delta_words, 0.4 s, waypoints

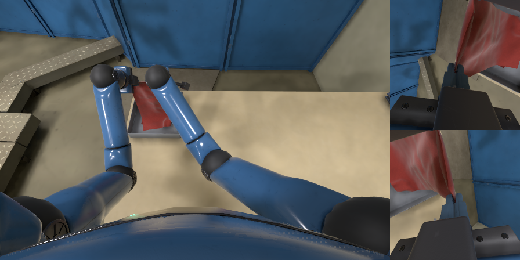R -129 558 551, -8 75 66, 4 -66 75, 5. L -254 558 553, 8 75 65, 2 65 -76, 5. Base. Head 0 60. Camera 1628, 0 87 50, 100 0 0

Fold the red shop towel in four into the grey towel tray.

R left 1 up 41 near 51 tipaway 6 open 1 L left 1 up 41 near 50 tipaway 6 tipright 1 open 1 B500500500 E499500
